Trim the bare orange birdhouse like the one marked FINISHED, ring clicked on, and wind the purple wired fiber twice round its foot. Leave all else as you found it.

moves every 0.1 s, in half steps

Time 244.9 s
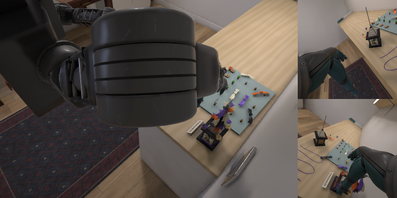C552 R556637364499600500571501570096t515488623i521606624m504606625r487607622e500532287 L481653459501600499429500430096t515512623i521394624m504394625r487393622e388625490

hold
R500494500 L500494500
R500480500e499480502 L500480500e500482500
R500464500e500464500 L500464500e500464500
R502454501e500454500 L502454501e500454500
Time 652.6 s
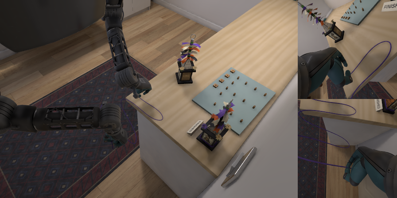C552 R460693344441580489579560513000t518538606i519550607m507545563r489543555e382624333 L494692410487599506422494438006t518468606i518438608m506456574r490460566e456607471

L495520506490468474500e505504498
L498516504494480484500e513506500
L499512502497490492500e515504500
Le511502501
hold
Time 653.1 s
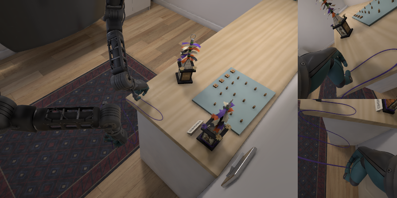C552 R460693344441580489579560513000t518538606i519550607m507545563r489543555e382624333 L493696411500600500433500425006t518468606i518438608m506456574r490460566e459609471

hold
hold
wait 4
L502506501
L503514503500498500500
L503522503
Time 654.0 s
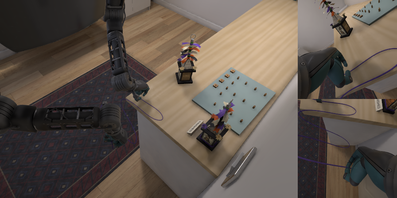C552 R460693344441580489579560513000t518538606i519550607m507545563r489543555e382624333 L494698412500600500434500425006t518468606i518438608m506456574r490460566e459609470

L503528503
L501530503
L502524501
L500516500
L500510500
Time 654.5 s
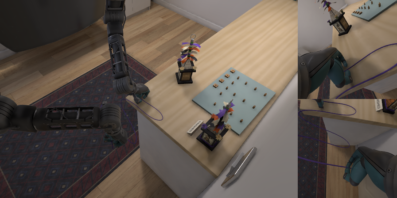C552 R460693344441580489579560513000t518538606i519550607m507545563r489543555e382624333 L495704412500600500434500425006t518468606i518438607m506456574r490460566e459610468

hold
Li499499501
Lt499501500
hold
Lt500495500i500504501
Lt500496500
hold
Lt500498501i500504501
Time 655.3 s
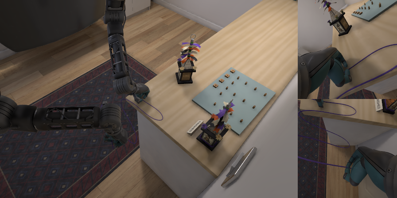C552 R460693344441580489579560513000t518538606i519550607m507545563r489543555e382624333 L495704412500600500434501425001t517465606i518441607m506456574r490460566e459610468

Li500504501
Lt500498500
Lt500503500i500504501
Li500504501
hold
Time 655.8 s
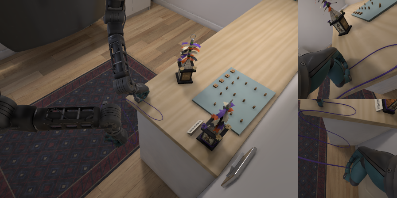C552 R460693344441580489579560513000t518538606i519550607m507545563r489543555e382624333 L495704413501600500434501425000t517465606i519445607m506457574r490460566e459610468

Li500504500
Lt500498500i500501500r500500499
Lt501495499i501502499m500500498r500500497
Lt501495498m500500497
Li500502499m500500497r500500497
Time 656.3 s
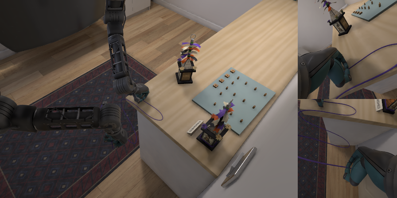C552 R460693344441580489579560513000t518538606i519550607m507545563r489543555e382624333 L495704412500600500434500425000t518463605i520447606m506456572r490460564e459610468

Li500502500m500500497r500500497
Lt500499500m500500497r500500497
Lm500500497r500500497
Lm500500497r500499497
Lt500498500m500500497
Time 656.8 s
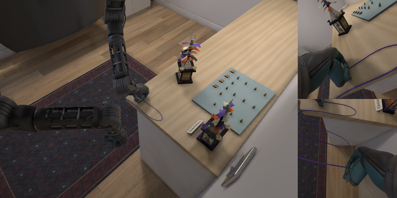C552 R460693344441580489579560513000t518538606i519550607m507545563r489543555e382624333 L495704412500600500434500425000t518462605i520449606m506456568r490459560e459610468

Lm500500497r500499498
Lt500497499i500503500m500499498r500499499
L496500498t501495497i501505498r500499499
L496494498t501494497i501506497m500499498r500499499
L498488499t501493497i501507497r500499498
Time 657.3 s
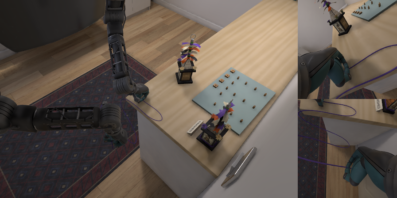C552 R460693344441580489579560513000t518538606i519550607m507545563r489543555e382624333 L494704412500600500434500425000t518461605i520449606m506455565r490458557e459610468

L500482500
L502484501t501492496
L500488500i502507496
Lt501491496
L499498502
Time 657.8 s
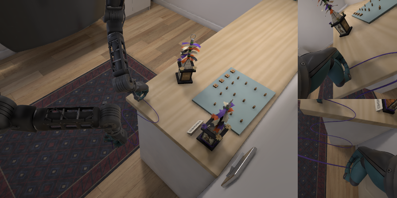C552 R460693344441580489579560513000t518538606i519550607m507545563r489543555e382624333 L494700412500600500434500425000t518461606i519449607m506455563r490457556e459609470

Lm500500499
Lt501491495i502508495
hold
hold
hold
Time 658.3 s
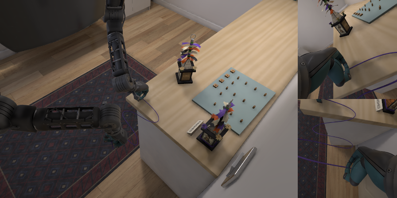C552 R460693344441580489579560513000t518538606i519550607m507545563r489543555e382624333 L494700412500600500434500425000t518461607i519449608m506455562r490457556e459609470

hold
hold
hold
hold
hold
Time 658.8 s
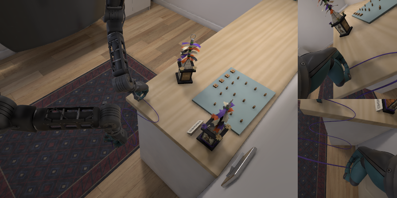C552 R460693344441580489579560513000t518538606i519550607m507545563r489543555e382624333 L494700412500600500434500425000t518461607i519449608m506455562r490457556e459609470

hold
hold
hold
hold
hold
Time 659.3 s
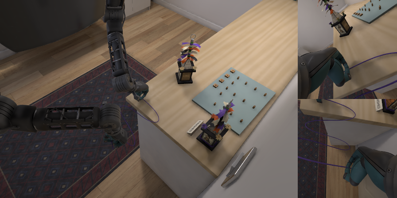C552 R460693344441580489579560513000t518538606i519550607m507545563r489543555e382624333 L494700412500600500434500425000t518461607i519449608m506455562r490457556e459609470

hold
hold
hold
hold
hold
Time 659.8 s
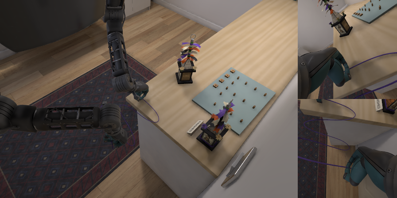C552 R460693344441580489579560513000t518538606i519550607m507545563r489543555e382624333 L494700412500600500434500425000t518461607i519449608m506455562r490457556e459609470

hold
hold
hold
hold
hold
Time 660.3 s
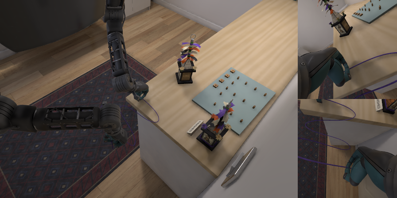C552 R460693344441580489579560513000t518538606i519550607m507545563r489543555e382624333 L494700412500600500434500425000t518461607i519449608m506455562r490457556e459609470

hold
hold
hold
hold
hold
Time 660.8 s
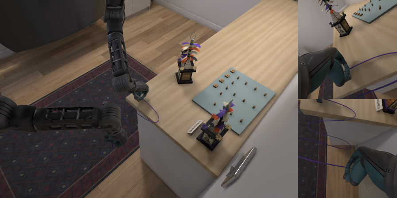C552 R460693344441580489579560513000t518538606i519550607m507545563r489543555e382624333 L494700412500600500434500425000t518461607i519449608m506455562r490457556e459609470

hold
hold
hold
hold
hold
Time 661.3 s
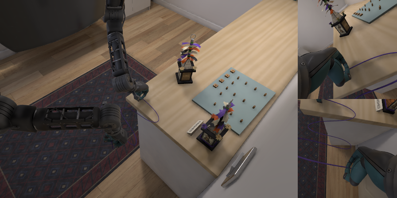C552 R460693344441580489579560513000t518538606i519550607m507545563r489543555e382624333 L494700412500600500434500425000t518461607i519449608m506455562r490457556e459609470

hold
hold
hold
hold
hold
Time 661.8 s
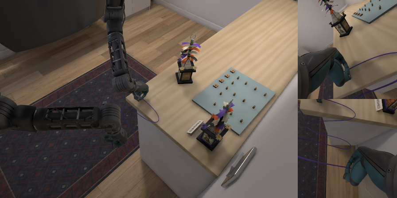C552 R460693344441580489579560513000t518538606i519550607m507545563r489543555e382624333 L494700412500600500434500425000t518461607i519449608m506455562r490457556e459609470

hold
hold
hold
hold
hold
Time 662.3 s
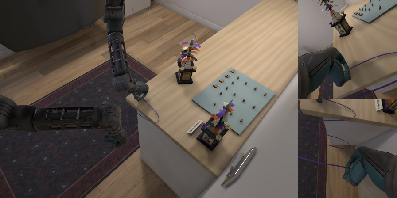C552 R460693344441580489579560513000t518538606i519550607m507545563r489543555e382624333 L494700412500600500434500425000t518461607i519449608m506455562r490457556e459609470

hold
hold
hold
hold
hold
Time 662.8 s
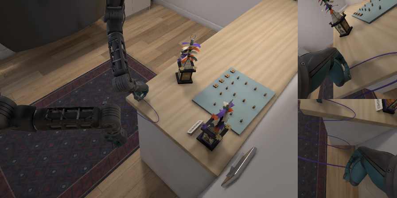C552 R460693344441580489579560513000t518538606i519550607m507545563r489543555e382624333 L494700412500600500434500425000t518461607i519449608m506455562r490457556e459609470

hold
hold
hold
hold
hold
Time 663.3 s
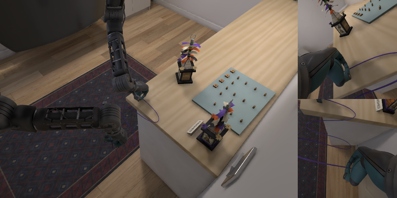C552 R460693344441580489579560513000t518538606i519550607m507545563r489543555e382624333 L494700412500600500434500425000t518461607i519449608m506455562r490457556e459609470

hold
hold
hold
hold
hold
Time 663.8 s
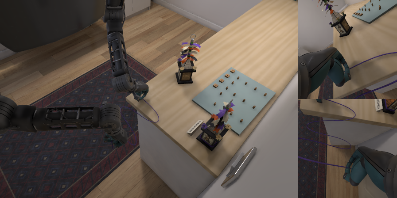C552 R460693344441580489579560513000t518538606i519550607m507545563r489543555e382624333 L494700412500600500434500425000t518461607i519449608m506455562r490457556e459609470

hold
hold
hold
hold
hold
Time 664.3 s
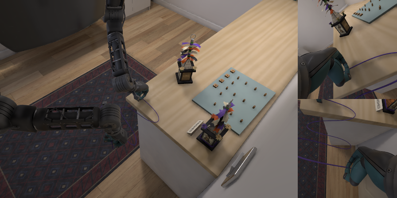C552 R460693344441580489579560513000t518538606i519550607m507545563r489543555e382624333 L494700412500600500434500425000t518461607i519449608m506455562r490457556e459609470

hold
R500494500 L500494500
R500482500e500484500 L500482500e505484502
R500470500e500468500 L500468500e506468501
R502458501e500458500 L501456498e502458501
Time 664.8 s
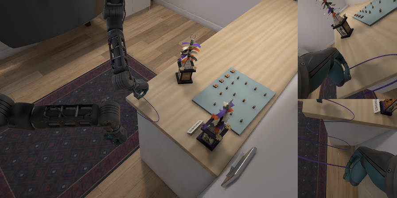C552 R460688344441580489579560513000t518538606i519550607m507545563r489543555e382620333 L494695412500600500434500425000t518461607i519449608m506455562r490457556e459606470

R500448500e498458499 L500448500e498456504
R500450500e498458499 L500452500e498456504
R500458500e500458500 L500458500e500458500
R500458500e500458500 L501458498e500458500
R500458500e500458500 L500458500e500458500
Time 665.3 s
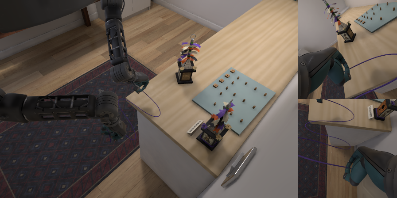C552 R460675344441580489579560513000t518538606i519550607m507545563r489543555e382609333 L494682412500600500434500425000t518461607i519449608m506455562r490457556e459594471

R500460500e500458500 L500460500e500458500
R500458500e500458500 L500458500e500458500
R500460500e500458500 L500460500e500458500
R500460500e500458500 L500460500e500458500
R500466500e502458501 L500466500e501460498
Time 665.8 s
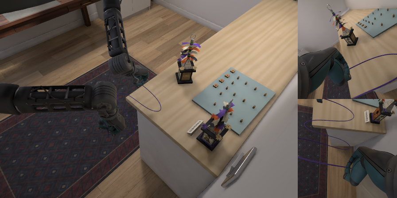C552 R460664344441580489579560513000t518538606i519550607m507545563r489543555e382598333 L494672412500600500434500425000t518461607i519449608m506455562r490457556e459583471

R501476498e502464501 L500478500e502468496
L500492500
R500498500
hold
hold
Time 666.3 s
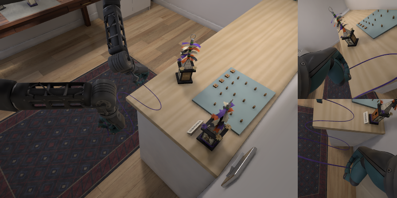C552 R460662343441580489579560513000t518538606i519550607m507545563r489543555e382594333 L494670412500600500434500425000t518461607i519449608m506455562r490457556e459579470

hold
hold
hold
hold
hold
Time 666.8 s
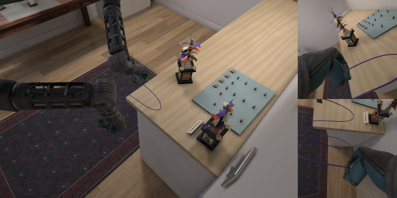C552 R460662343441580489579560513000t518538606i519550607m507545563r489543555e382594333 L494670412500600500434500425000t518461607i519449608m506455562r490457556e459579470

hold
hold
hold
hold
hold
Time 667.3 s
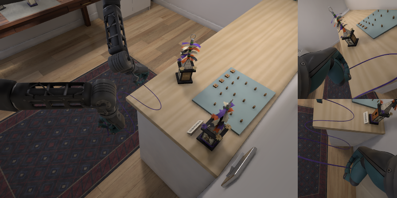C552 R460662343441580489579560513000t518538606i519550607m507545563r489543555e382594333 L494670412500600500434500425000t518461607i519449608m506455562r490457556e459579470

Re506496463
Re512490431
R502500496e517486420
Re520484423
Re525480426
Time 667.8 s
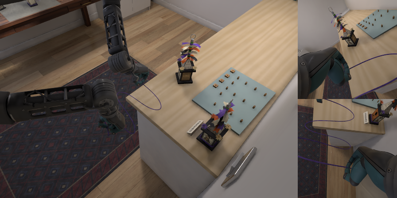C552 R460662344441580489579560513000t518538606i519550607m507545563r489543555e385591318 L494670412500600500434500425000t518461607i519449608m506455562r490457556e459579470

Re528476429
Re531472433
Re533470436
Re538468440
Re541466444
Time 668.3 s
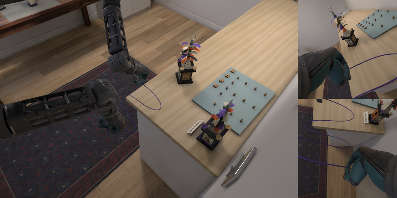C552 R460662343441580489579560513000t518538606i519550607m507545563r489543555e394584300 L494670412500600500434500425000t518461607i519449608m506455562r490457556e459579470

R502498501e544462447
Re546460453
Re549458456
Re550456461
Re553454465
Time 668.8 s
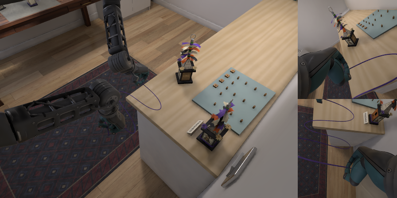C552 R460662344441580489579560513000t518538606i519550607m507545563r489543555e407573288 L494670412500600500434500425000t518461607i519449608m506455562r490457556e459579470

Re552456473
R503500503e535472485 L500500504
R504500511e518492499 L501500512
R508500521 L501500522
R513500530 L503500532
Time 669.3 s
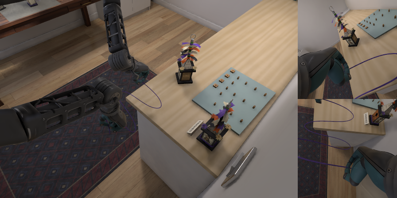C552 R461662346441580489579560514000t518538606i519550607m507545563r489543555e416568286 L495670415500600500434500425000t518461607i519449608m506455562r490457556e459578472

R518500539 L504500544
R521500545 L506500553
R525498555 L508500561
R528500559 L508502565
R526504558 L506506564500498500500e513468539
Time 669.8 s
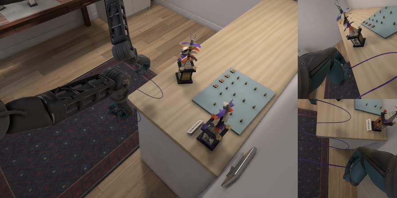C552 R467662360440580489578560513000t518538606i519550607m507545563r489543555e423572295 L496670430500600500434500425000t518461607i519449608m506455562r490457556e460571481

R523510555 L505512562
R523518550501500498500e529512546 L505520557
R522524548e527512547 L505528553
R519532541e521514549 L505538546
R516540538e519514550 L503546541
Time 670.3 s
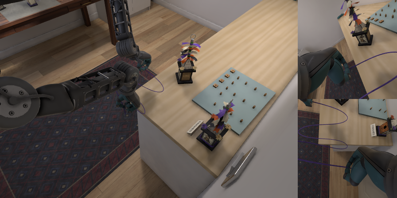C552 R473669373441580489579560514000t518538606i519550607m507545563r489543555e430576308 L498678444500600500434500425000t518461607i519449608m506455562r490457556e463566487

R513546530e520510549 L503552532
R512548523e516510547 L504556526
R510550518e510512546 L501560518
R505552513e503514546 L499562513
R503552508e502514545 L501560507
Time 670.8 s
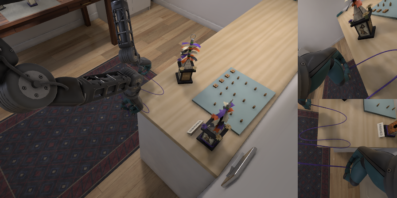C552 R475682378441580489579560514000t518538606i519550607m507545563r489543555e434579321 L498693450500600500434500425000t518461607i519449608m506455562r490457556e465572481

R502548505 L501554503
R503540503 L499544502
R501530503 L499536502
R499520502 L499524502
R501512503e508498510 L502514501
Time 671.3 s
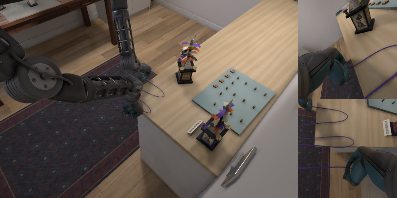C552 R476691379441580490579560514000t518538606i519550607m507545563r489543555e434581330 L498703451500600500435500424000t518461607i519449608m506455562r490457556e466578474

R501506498e509494504 L499506502
Re504496500
R500500500
hold
hold
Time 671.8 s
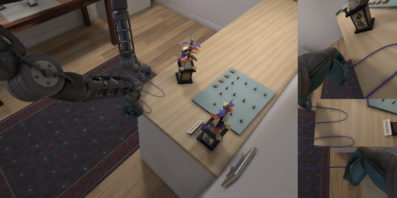C552 R476691379441580490579560514000t518538606i519550607m507545563r489543555e435580330 L498704451500600500435500424000t518461607i519449608m506455562r490457556e466578474

hold
hold
hold
hold
hold
